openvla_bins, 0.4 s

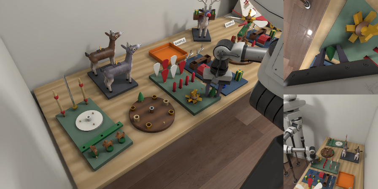R 321 -6 942, 4 74 68, -98 -10 17, 38. Base. Camera 679, -4 -74 -67

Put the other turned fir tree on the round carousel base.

128 126 126 128 128 128 0 128 128 128
